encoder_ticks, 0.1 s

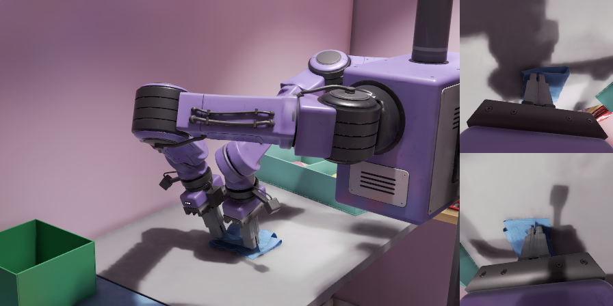R joints 92 -12 65 83 -55 -99 122, 373 81 34, 4 -30 -95, -2 95 -30, 3. L joints 94 37 61 97 -51 -62 -115, 463 89 33, -16 -33 -93, 3 -94 33, 4. Torso joints 758. Base. Camera -424 1126 625, 61 -74 -29, -77 -64 2
3097,1916,2785,2987,1422,920,3431,3,3120,2468,2742,3155,1468,1341,736,4,758,0,0,2048

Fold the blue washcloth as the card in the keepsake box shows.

3096,1916,2785,2986,1421,921,3431,4,3119,2469,2742,3154,1469,1341,735,0,758,0,0,2048
